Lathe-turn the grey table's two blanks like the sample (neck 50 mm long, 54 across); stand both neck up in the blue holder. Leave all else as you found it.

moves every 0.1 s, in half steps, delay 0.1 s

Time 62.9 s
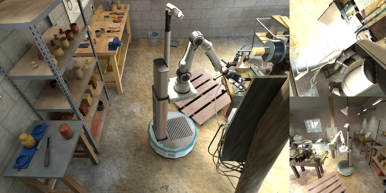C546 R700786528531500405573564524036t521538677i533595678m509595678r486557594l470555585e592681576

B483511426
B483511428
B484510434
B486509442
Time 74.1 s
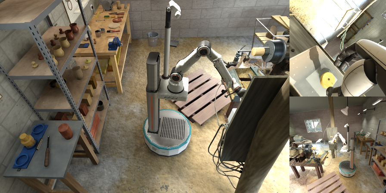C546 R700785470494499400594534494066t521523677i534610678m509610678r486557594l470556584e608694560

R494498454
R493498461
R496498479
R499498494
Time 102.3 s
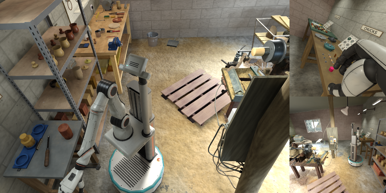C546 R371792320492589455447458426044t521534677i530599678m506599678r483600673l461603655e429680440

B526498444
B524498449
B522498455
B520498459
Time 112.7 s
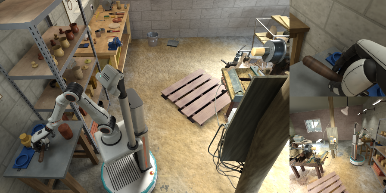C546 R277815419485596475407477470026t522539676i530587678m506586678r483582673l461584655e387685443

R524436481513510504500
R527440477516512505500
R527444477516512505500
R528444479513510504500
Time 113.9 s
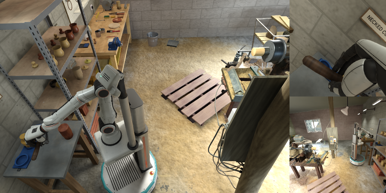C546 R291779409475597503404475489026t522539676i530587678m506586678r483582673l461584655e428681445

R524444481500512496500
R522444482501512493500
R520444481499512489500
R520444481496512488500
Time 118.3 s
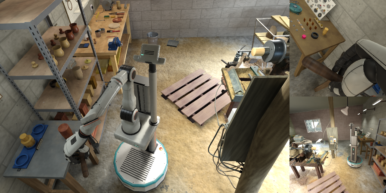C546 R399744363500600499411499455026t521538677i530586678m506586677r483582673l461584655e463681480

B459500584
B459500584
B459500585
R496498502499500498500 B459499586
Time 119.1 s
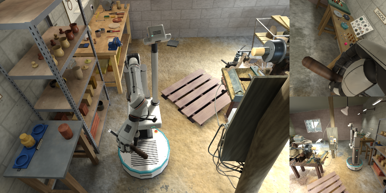C546 R477744383501600499447500415026t521538677i530586678m506586677r483582673l461584655e470681519

B463500577
R498498501 B464500574
B465500572
B467500567
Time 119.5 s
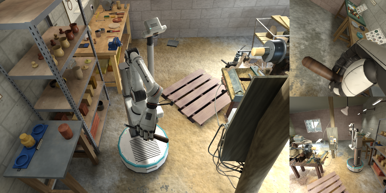C546 R504744404502600499469500405026t521538677i530586678m506586677r483582673l461584655e466681535

B469500564
B471500560
B473500556
B475501551
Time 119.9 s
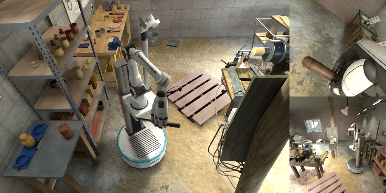C546 R523744426502600499487499401026t521538677i530586678m506586677r483582673l461584655e460681546

B478501546
B480501542
Rt500527492 B482500537
B485500531
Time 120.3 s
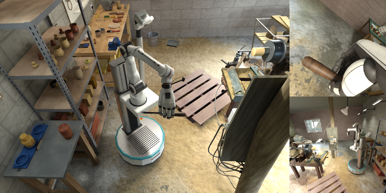C546 R533744444502600499501499400026t521538677i530586678m506586677r483582673l461584655e455681554

B488501525
B491501519
B493500514
B496500508
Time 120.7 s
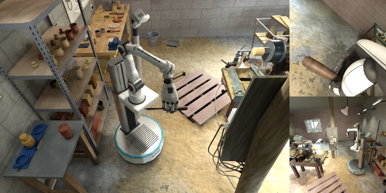C546 R538744453502600500508499400026t521538677i530586678m506586677r483582673l461584655e453681557

B500500504
B504501506
B509502512
B514503520
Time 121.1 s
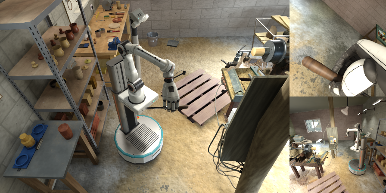C546 R539744455502600500510499401026t521538677i530586678m506586677r483582673l461584655e453681557

B519503528
B524504536
B528505543
B532506548
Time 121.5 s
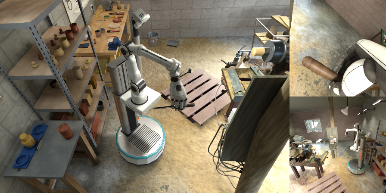C546 R557744458503600500520500402026t521538677i530586678m506586677r483582673l461584655e462681551

R500498500499500503500 B536507555
B540508561
B543509565
B546510570
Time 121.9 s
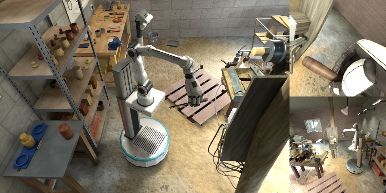C546 R587744469502600500537499407026t521538677i530586678m506586677r483582673l461584655e479681543

B548511573
B550512577
B552512580
B554512582
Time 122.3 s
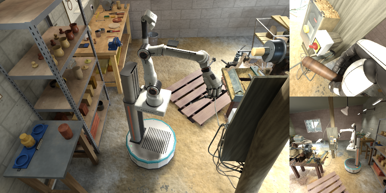C546 R618744487501600500554499416026t521538677i530586678m506586677r483582673l461584655e495681539

B554512582
B554513583
B553512582
B552512580
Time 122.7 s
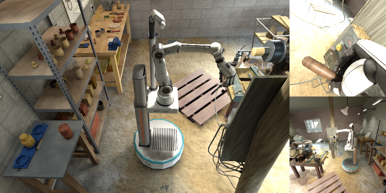C546 R656744523501600501576500435026t521538677i530586678m506586677r483582673l461584655e526681538

B551512578
B550511578
B548510574
B545510569
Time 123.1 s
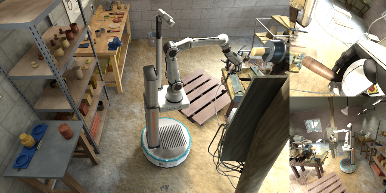C546 R678744561501600501589500454026t521538677i530586678m506586677r483582673l461584655e547681544

B543509565
B539508559
Rt501527492i499486495m500490495 B535507553
B531506547
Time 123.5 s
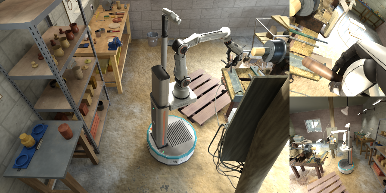C546 R689744594501600501596500472026t521538677i530586678m506586677r483582673l461584655e563681553

B527505541
B522504533
B517503526
B512502519
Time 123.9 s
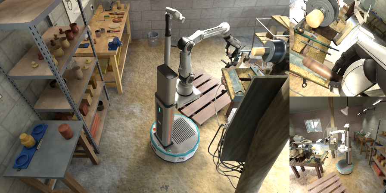C546 R692744615501600501599499484026t522538677i530586678m506585677r483582672l461584655e572681559

B507501511
hold
hold
hold
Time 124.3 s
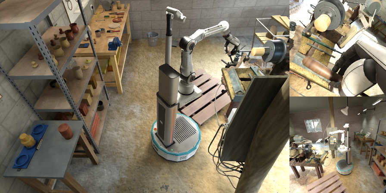C546 R693744620501600501599499487026t522538676i530586678m506585677r483582672l461584655e573681560

hold
hold
hold
B502501500
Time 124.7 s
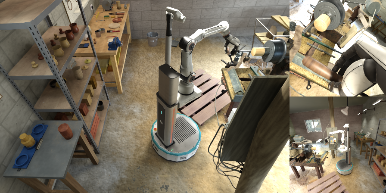C546 R692744620501600501599499487026t522538676i530586678m506585677r483582672l461584655e573681560

B510507501
B522516501
B531523501
B532523501
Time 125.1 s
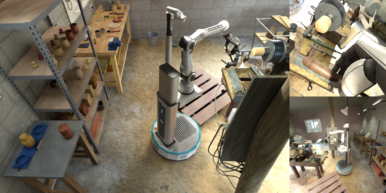C546 R695744627501600502599499487026t522538676i530586678m506585677r483582672l461584655e576681569

B525518502
B512508501
hold
hold
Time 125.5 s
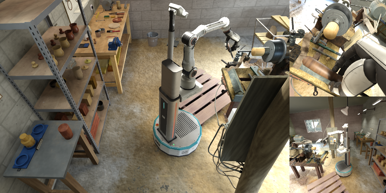C546 R699744639500600501599500487026t522538676i530586678m506585677r483582672l461584655e580681577

hold
hold
hold
hold
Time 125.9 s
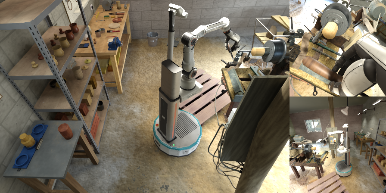C546 R699744637501600501599499487026t522538676i530586678m506585677r483582672l461584655e580681576

hold
hold
Rt499527492
hold
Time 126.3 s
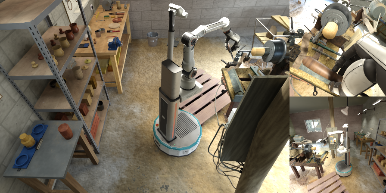C546 R699744637501600501599499487026t522538676i530586678m506585677r483582672l461584655e580681576

R505500504
R518502527497496499500
R534506550494494496500
R550512571491492496500
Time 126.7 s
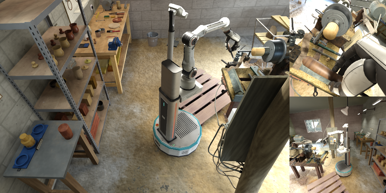C546 R701744640501600501599499488026t522538676i530586678m506585677r483582672l461584655e582681578

R560514582490490494500
R561514585493490490500
R560514588495492489500
R560512586496492488500
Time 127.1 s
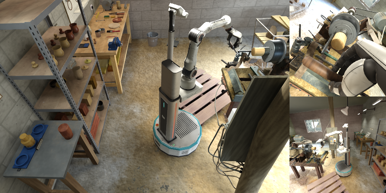C546 R715748659506600493600493496026t522538676i530586678m506585677r483582672l461584655e601680593

R561512585496492488500
R560512584498492487500
R560512582499494485500
R559512585501494484500
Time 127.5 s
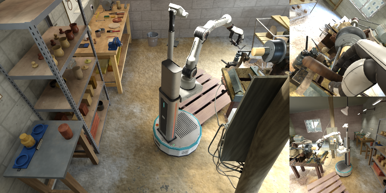C546 R729752678514599490599486502026t522538676i530586678m506585677r483582672l461584655e615685607

R559512585501494484500
R560512584501494484500
R560512582503494483500
R559512580504494482500
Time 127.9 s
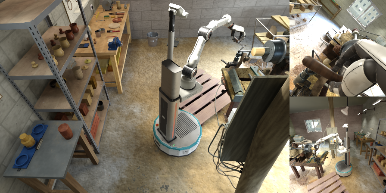C546 R743755697524597490597476506026t522538677i530586678m506585677r483582672l461584655e626694622

R560512577504494482500
R559518567503494485500
R558524552504496487500
R557530532503498487500
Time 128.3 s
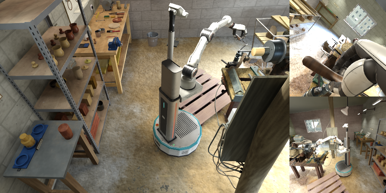C546 R756760714534594493594467509026t522538677i530586678m506585677r483582672l461584655e635707633

R555536515502498490500
R555546499
R553546489
R542538485501500497500
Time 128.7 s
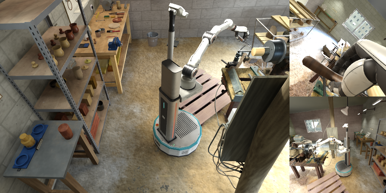C546 R768770717538592494592462510026t522538677i530586678m506585677r483582672l461584655e643716638

R529524487
R516508492
hold
hold
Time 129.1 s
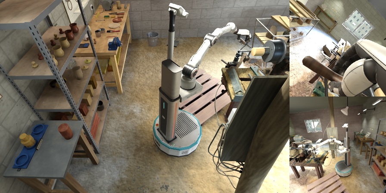C546 R774775716539592494592462510026t522538677i530586678m506585677r483582672l461584655e645719638

hold
hold
R497496495
hold
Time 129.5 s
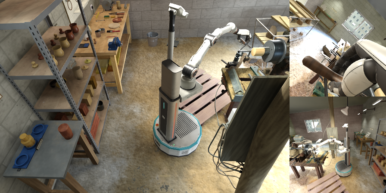C546 R774775716539592494592461510026t522538677i530586678m506585677r483582672l461584655e645719638

R495494496
hold
Rt498527492m501491496r500497499
hold
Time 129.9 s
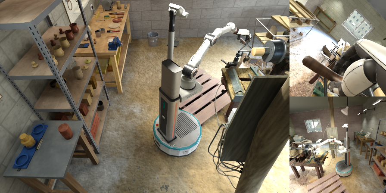C546 R774775715539592494592461510026t522538677i530586678m506585677r483582672l461584655e645718638

hold
R500504496
R499510494498498501500
R499512494
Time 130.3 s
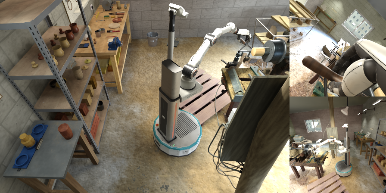C546 R774776715539592494592462510026t521538677i530586678m506585677r482582672l461584655e645718638

R499510494
R497510495500498500500
R497510495
R498504496
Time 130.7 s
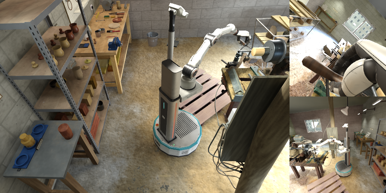C546 R774779715539592494592462511026t521538677i530586678m506585677r482582672l461584655e645718637

hold
hold
hold
hold
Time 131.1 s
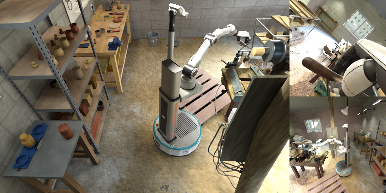C546 R774779715539592494592462512026t521538676i530586678m506585677r482582672l461584655e645718637

R502496495502502499500
R501496493502504499500
R496496493
R491496496500502500500
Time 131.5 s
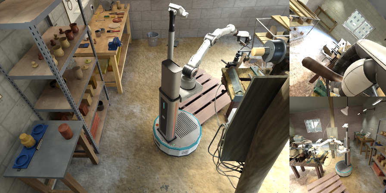C546 R774779714539592494592462510026t521538676i530586678m506585677r482582672l461584655e645718637

hold
hold
hold
hold
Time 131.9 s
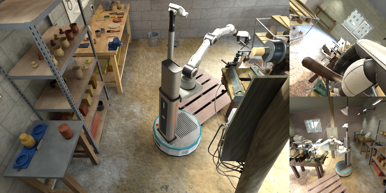C546 R773779714539592493592462510026t521538676i530586678m506586677r482582672l461584655e645718637

hold
hold
hold
hold
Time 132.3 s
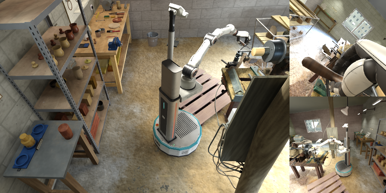C546 R773779714539592493592462510026t521538676i530586678m506586677r482582672l461584655e645718637

R498496492
R498496487
hold
hold
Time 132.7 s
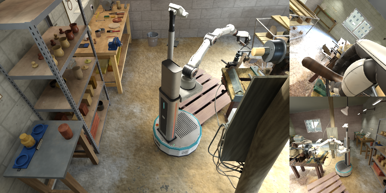C546 R773779714539592493592462510026t521538676i530586678m506586677r482582672l461584655e644717637

hold
hold
hold
hold
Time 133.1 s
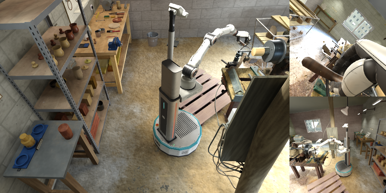C546 R773779713539592493592462510026t521538676i530586678m506586677r482582672l461584655e644717637

hold
hold
hold
R500494491
